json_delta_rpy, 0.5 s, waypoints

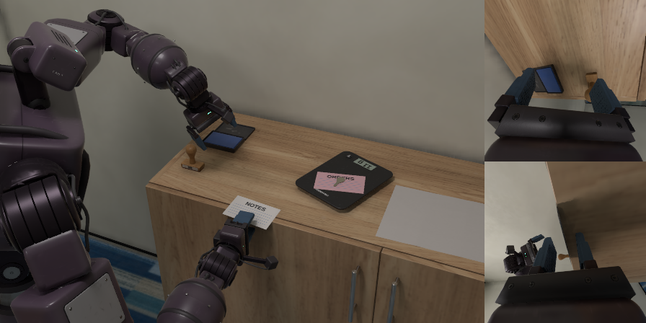R 555 28 -2, 64 77 -1, -1 -1 -100, 36. L 559 275 121, 34 8 -94, -91 -23 -35, 94. Camera 233 -1045 940, 24 79 -56, 95 -32 -5

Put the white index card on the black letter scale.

{"right": {"position": {"x": 6.6, "y": 6.5, "z": -0.6}, "grip": 0.00}, "left": {"position": {"x": 0.2, "y": -0.6, "z": -0.5}, "rotation": {"roll": 0.1, "pitch": 0.1, "yaw": 0.0}}}
